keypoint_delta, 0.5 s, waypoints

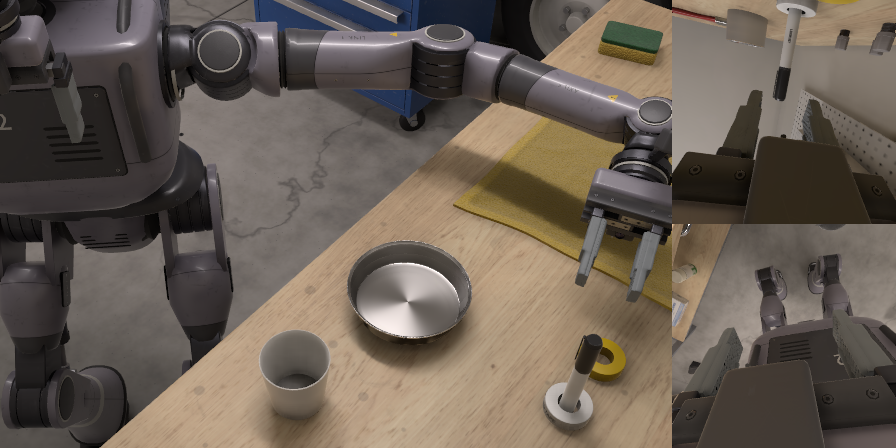R -334 517 634, 0 100 0, -100 0 -8, 94. L 291 632 519, -40 27 -88, 91 0 -41, 43. Camera 754, 0 72 69, 100 0 0

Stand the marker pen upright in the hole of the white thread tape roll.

done
